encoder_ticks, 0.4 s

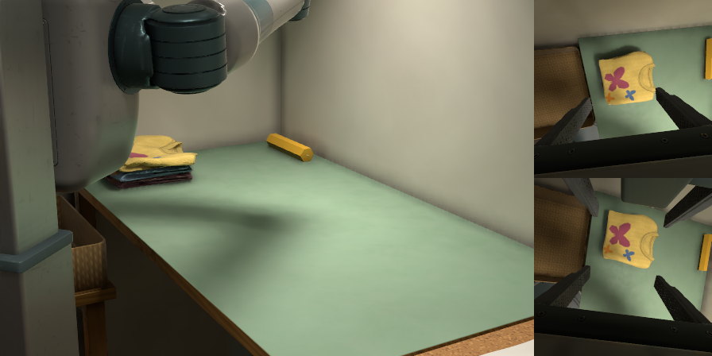R joints 96 5 -80 107 -101 98 50, 540 106 1037, 33 6 -94, 73 -65 21, 124. L joints 112 43 -103 108 98 -77 -67, 619 194 1038, 20 -10 -97, 73 -65 22, 124. Torso joints 662. Base. Camera -967 -721 1332, 90 32 -29, 33 -94 0
3145,2102,1137,3264,903,3169,2622,124,3325,2533,880,3281,3165,1169,1291,124,662,0,0,2048

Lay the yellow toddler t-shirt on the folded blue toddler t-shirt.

3190,2140,1144,3309,978,3146,2646,128,3356,2504,893,3292,3210,1130,1327,128,662,0,0,2048
